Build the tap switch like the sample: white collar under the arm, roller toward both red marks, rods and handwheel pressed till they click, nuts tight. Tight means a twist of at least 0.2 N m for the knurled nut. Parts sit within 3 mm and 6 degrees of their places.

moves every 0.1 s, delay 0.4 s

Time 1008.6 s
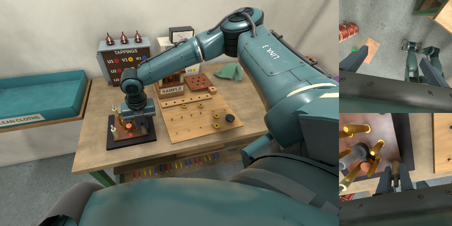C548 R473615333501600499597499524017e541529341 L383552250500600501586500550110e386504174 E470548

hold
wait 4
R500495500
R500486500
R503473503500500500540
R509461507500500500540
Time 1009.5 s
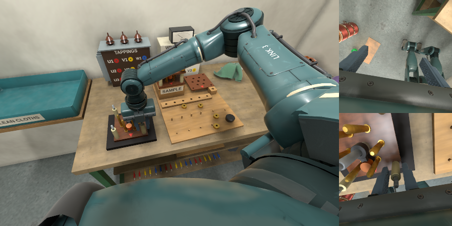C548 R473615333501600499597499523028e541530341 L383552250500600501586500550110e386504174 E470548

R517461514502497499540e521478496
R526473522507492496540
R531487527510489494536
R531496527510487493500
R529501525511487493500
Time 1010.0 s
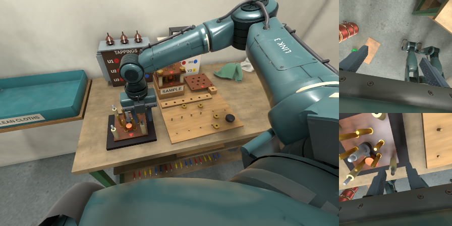C548 R476602335501600500597499524046e545525340 L383552250500600501586500550110e386504174 E470548

R526502524512486493500
R525502524512486493500e513495497
R525501523512486493500e513494496
R523501522512486493500
R522501521512486493500e517507498
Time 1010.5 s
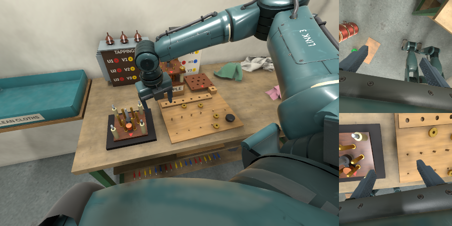C548 R489597347508598516590486541086e556519339 L383552250500600501586500550110e386504174 E470548

R521501521512486493500e519511498
R521501520512486493500e523513497
R521501520512486493500e522515496
R520500520512486493500e524516495
R518500517511487493500e523514494
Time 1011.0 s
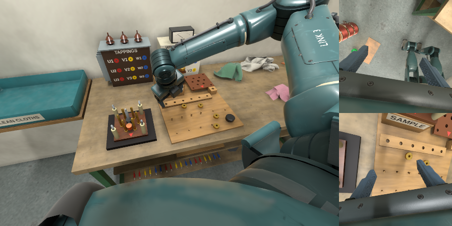C548 R503598360513590542572463558086e564519337 L383552250500600501586500550110e386504174 E470548

R513500513509490495500e516512495
R510500510507492496500e516512495
R509499510506493497500e513510495
R512500512508492496500e516509493
R516500516510489494500e523513489
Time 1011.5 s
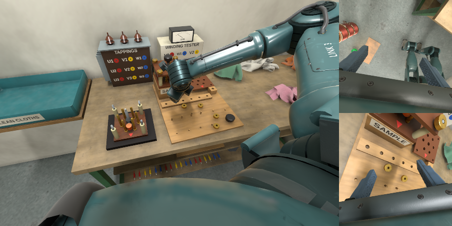C548 R513598370510578562551443564086e576526335 L383552250500600501586500550110e386504174 E470548

R519500518511487493500
R520499519512486493500
R520500519512485493500e529513481
R521500520512485493500
R522500521512486493500
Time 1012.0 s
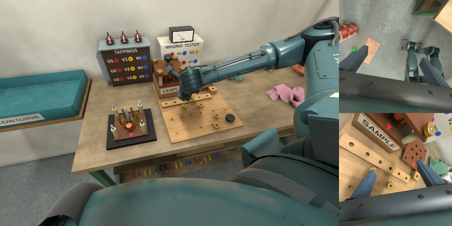C548 R519598377504567574535430562086e585532331 L383552250500600501586500550110e386504174 E470548

R522500522512486494500
R524500523512486494500
R527500525512486493500
R528505525511487493500
R528513524510489495500
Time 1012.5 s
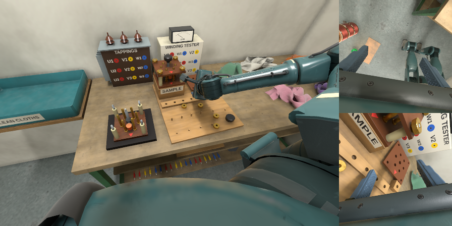C548 R530598388490550586511415551086e599538321 L383552250499600501586500550110e386504174 E470548

R522520518507492497500
R512522510503496498500
R504517504
hold
hold
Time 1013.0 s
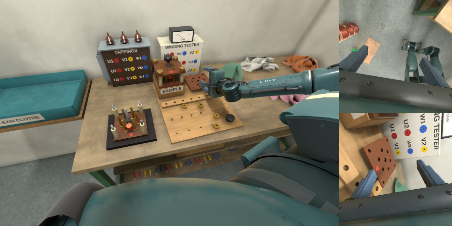C548 R544602401474534590492406533086e607540313 L383552250500600501586500550110e386504174 E470548

hold
hold
R498504505
R496508510500501500500
R495510513
R495509514
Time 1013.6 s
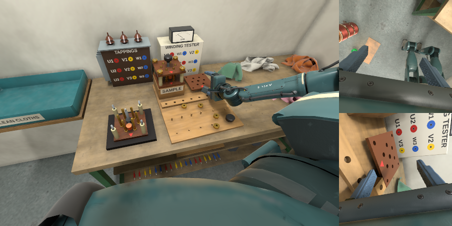C548 R546607403473533590490406532086e605542315 L383552250500600501586500550110e386504174 E470548

R496507514
R496504512
R498503508
R499502504
R500501502
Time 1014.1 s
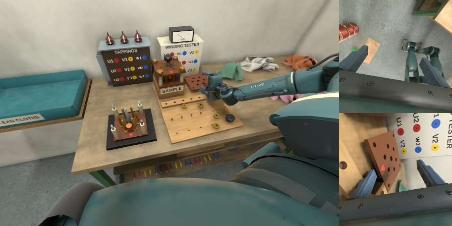C548 R544611407474533591490406532086e601543320 L383552250499600501586500550110e386504174 E470548

hold
hold
R500500500500500500460
R500500500500500500460
R500500500500500500460
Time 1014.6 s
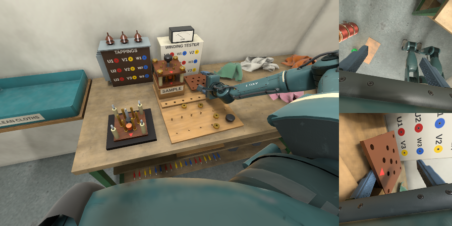C548 R543612411474533591490406532086e598544322 L383552250499600501586500550110e386504174 E470548

R500499500500500500460
R500499500500500500460
R500499500500500501460
R500500500500500500460
R500500500500500500465
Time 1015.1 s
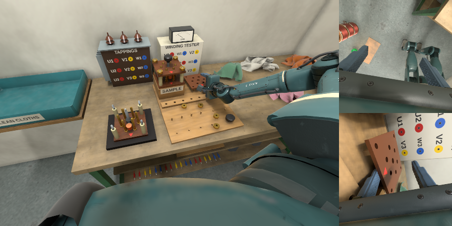C548 R543612411474533591490406532062e598544322 L383552250500600501586500550110e386504174 E470548

hold
hold
hold
hold
hold
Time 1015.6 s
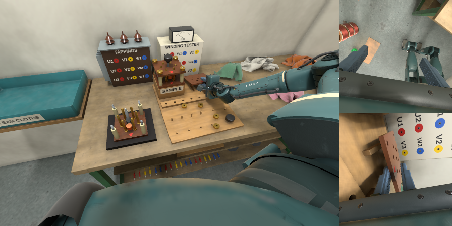C548 R543612411474533591491406532017e598544322 L383552250500600501586500550110e386504174 E470548

hold
hold
R500492499
R500481499
R500463500
R500450501
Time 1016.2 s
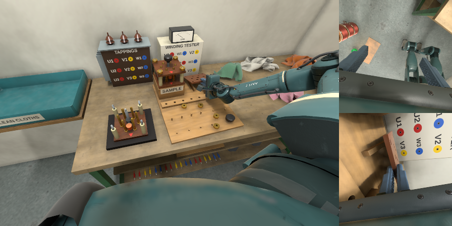C548 R543612411473532591491405531008e598544322 L383552250500600501586500550110e386504174 E470548

R500442501
R499442499
R496443496502500500500
R491445492
R483452484502500500500
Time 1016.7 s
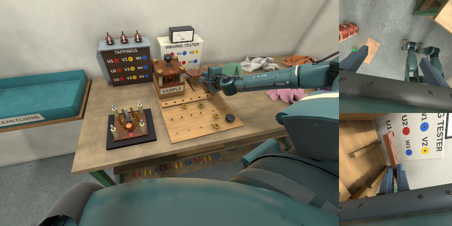C548 R543599411474534590491406533008e603540317 L383552250500600501586500550110e386504174 E470548

R474460476503500501500
R472473473
R472484474503500501500
R470491472504500501500
R466494468504500501500e488493514
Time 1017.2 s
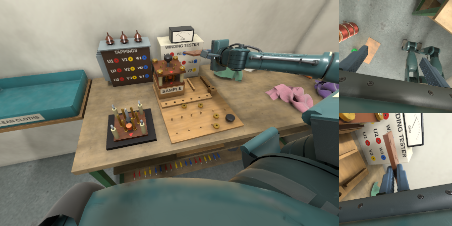C548 R539571408474533591491406532008e610538310 L383552250500600501586500550110e386504174 E470548

R461497464505500501500e481490520
R459500462505500501500
R459504462506501501500
R460507462505501502500
R460510463506500502500e451498535
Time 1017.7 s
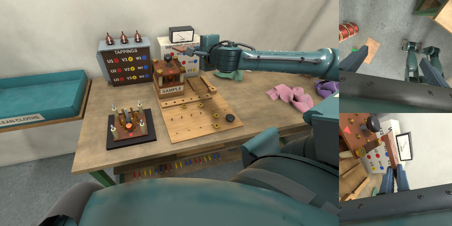C548 R524563392474528592492404527008e607536313 L383552250499600501586500550110e386504174 E470548

R460510463506500501500e444502534
R460511463506501501500e435506532
R460512462506501502500e429514526
R462511464506500502500e432516518
R464510466505500501500e440528509
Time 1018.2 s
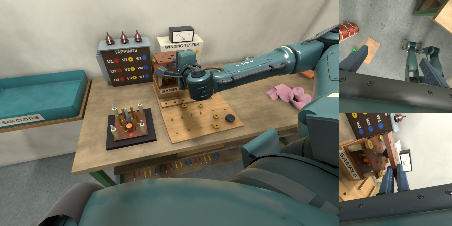C548 R503565372475518595495402518008e588533330 L383552250499600501586500550110e386504174 E470548

R469507472504499501500e466553499
R480506480503500500500e492571490
R489504488e500563485
R490502489502501500500e495545486
R487503488503500501500e489533488
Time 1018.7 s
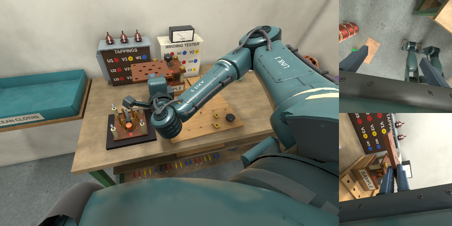C548 R483570353475508597498400508008e554541341 L383552250500600501586500550110e386504174 E470548

R486504487e487529488
R481508482502500501500e480535482
R472514472503500501500e470543473
R469526470e472546466
R474537475502500500500e484545461
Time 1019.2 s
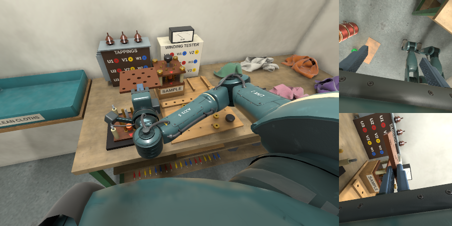C548 R474573344476505597498400505008e549569335 L383552250500600501586500550110e386504174 E470548

R485538485e498537465
R494530493501499500500e506526474
R498517498e507514485
hold
R500501500
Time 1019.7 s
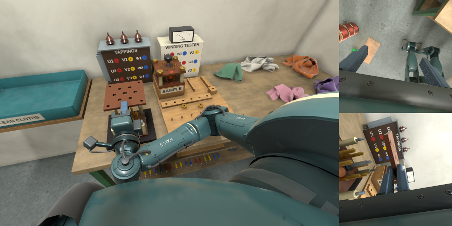C548 R462584332477502597499400501008e537590320 L383552250500600501586500550110e386504174 E470548

hold
hold
R500503500e501504495
R500510499501501501500e504510488
R500515498e506513483
R500516498e507513482
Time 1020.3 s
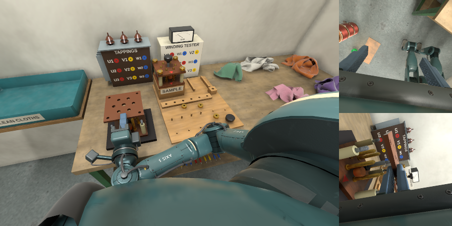C548 R460593330476501597499400501008e539598312 L383552250499600501586500550110e386504174 E470548

R500511499e506509487
R500505500e503504494
hold
hold
R500502500
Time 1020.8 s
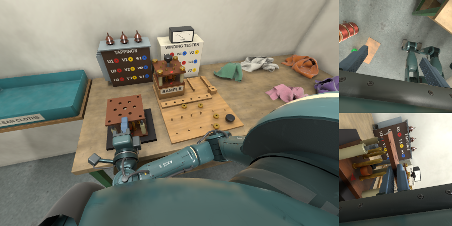C548 R460598330477500597500400501008e541602306 L383552250500600501586500550110e386504174 E470548

R500505500e502505493
R500508500e503507489
R500509500e503506489
R500509501
R500510501
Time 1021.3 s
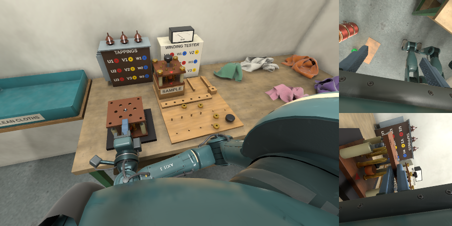C548 R460600330477501597500400501008e542603305 L383552250500600501586500550110e386504174 E470548

R501510501
R500509500
R500505500
hold
hold
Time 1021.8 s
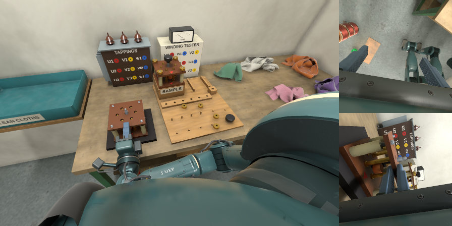C548 R460605330477500597500400501008e544606301 L383552250499600501586500550110e386504174 E470548

R500501500500501500510
hold
R500500500500500500500
hold
R501500497
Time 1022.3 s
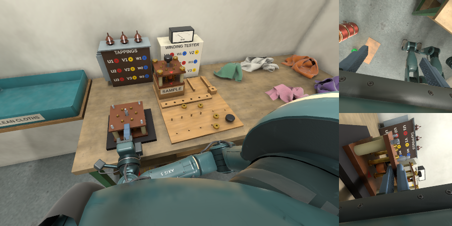C548 R460607330477500597500400500008e544606300 L383552250499600501586500550110e386504174 E470548

R502500490
R503500484
R504500482
R508500487499501501536
R514500495498502501500e512506489
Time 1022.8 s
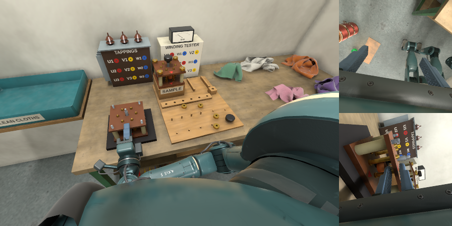C548 R460607330477500597500400500018e544606300 L383552250500600501586500550110e386504174 E470548

R526501503495504503500e523505489
R541503507491507505500e534505485
R550503510489509507500e539503483
R551504512487510508500e537501484
R546504513487511508500e531500482
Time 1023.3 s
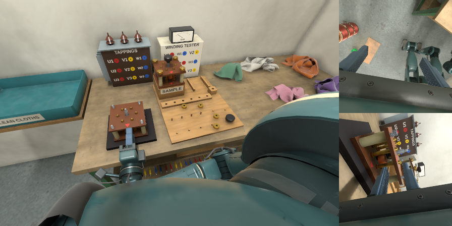C548 R465607323479502598501400503035e546608296 L383552250500600501586500550110e386504174 E470548

R543504513487512508500e526499483
R541504513487512508500
R539504514486511508500
R536504515486511508500
R534504516487511508500
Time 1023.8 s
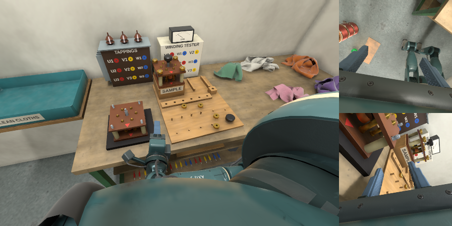C548 R489609329494522597516404523054e564610288 L383552250500600501586500550110e386504174 E470548

R534504517487511507500
R533504517486511508500
R533503517486511508500
R533503518486512508500
R533503519487511508500e511492503
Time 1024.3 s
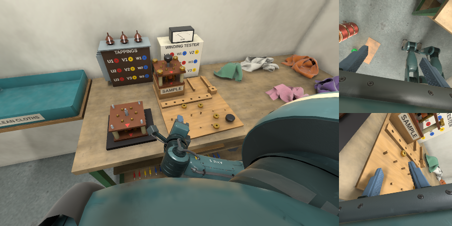C548 R509611337508546589536416540054e576607284 L383552250500600501586500550110e386504174 E470548

R533504519486511508500e511492504
R535504520486511508500
R537503522486511508500e511491506
R540503524487511507500e513490508
R541503525488510507500
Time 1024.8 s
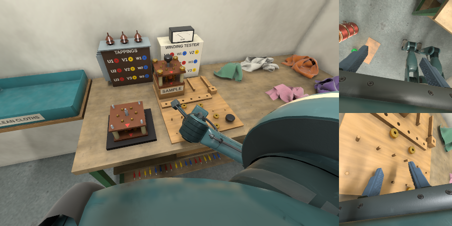C548 R525613346516566573554432549054e583604285 L383552250500600501586500550110e386504174 E470548

R537502522490508506500
R527501516493506504500
R518500509496504502500
R512500501496503502500
R511500495494505503500
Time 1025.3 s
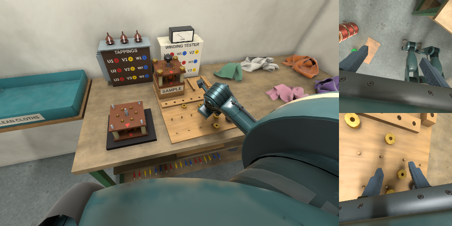C548 R546614359517585550573455551054e589599288 L383552250500600501586500550110e386504174 E470548

R512500491491507505500e501499501
R513500490489509507500e505494504
R514500490487510508500e509490506
R514500490487511508500e509489507
R513499490487511507500e509489507
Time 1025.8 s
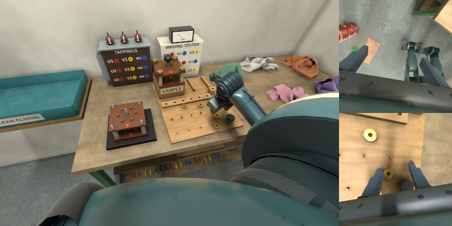C548 R555615361516591539580465549054e590598289 L383552250500600501586500550110e386504174 E470548

R513499490487511507500e511488506
R514499490487510507500e514485504
R513499491489508506500e515485501
R511498493492506505500e511489500
R507499496496504503500e507494499
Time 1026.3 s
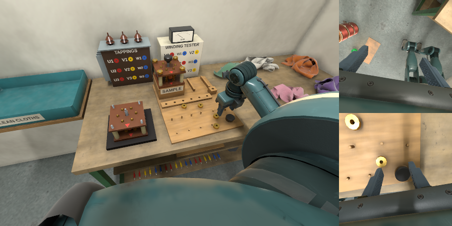C548 R562614356508599514591487538054e594593291 L383552250499600501586500550110e386504174 E470548

hold
hold
hold
R500507500e504496498
R500515500499499500500e509491496
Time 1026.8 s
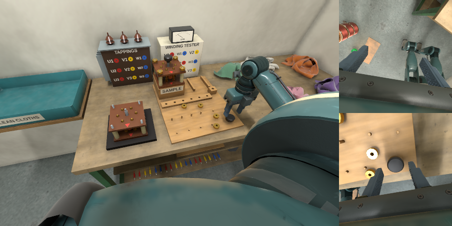C548 R567614352500600499596500528054e600587292 L383552250500600501586500550110e386504174 E470548

R500519499e511489496
R500517500e510489497
R499511500e508491499
R500506500e506492500
Re504496500
hold
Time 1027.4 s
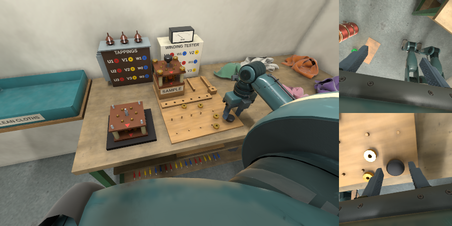C548 R567619352500600499596500529054e603585291 L383552250499600501586500550110e386504174 E470548

hold
R500500500500500500460
R500500500500500500460
R500500500500500500460
R500500500500500500460
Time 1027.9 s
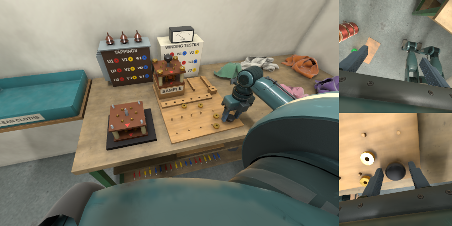C548 R567622352500600499596500529054e606581290 L383552250500600501586500550110e386504174 E470548

hold
hold
hold
hold
R500492500e505491503
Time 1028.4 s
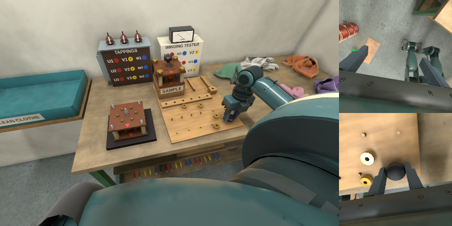C548 R567622352500600499596500529038e606581290 L383552250499600501586500550110e386504174 E470548

R498483500e510481507
R489478500e511473513
R477478499e509467520
R463481498e503466528
R453485496e496469533
R452488495500501501500e485490531
R453488496500502501500e475511528
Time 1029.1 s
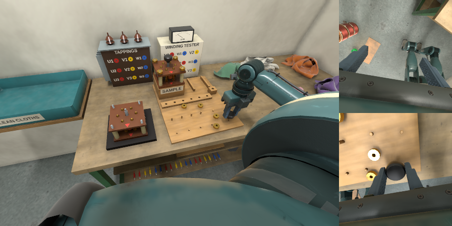C548 R564616352501600499596500529038e609575293 L383552250499600501586500550110e386504174 E470548

R450488496e468517529
R448486497e465510532
R446486496e462504533
R446486496500501500500e460500533
R446486496e458497531
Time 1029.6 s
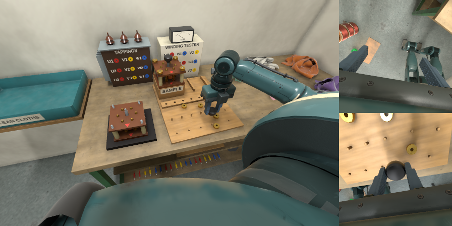C548 R541608350501600499596500527038e604566309 L383552250499600501586500550110e386504174 E470548

R446486496e458491529
R446486496500501501500e457485527
R447486496e457481525
R446486496e456478522
R446486496e454474519
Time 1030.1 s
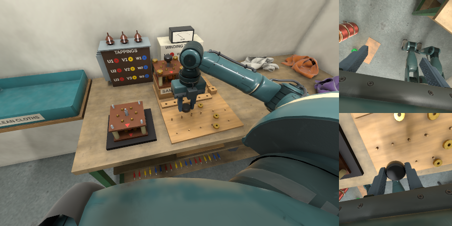C548 R513601347501600499597499526038e583569325 L383552250499600501586500550110e386504174 E470548

R446486496500501500500e455471515
R447486496e453470511
R448486496501501501500e452479505
R449487496e451486500
R457490496
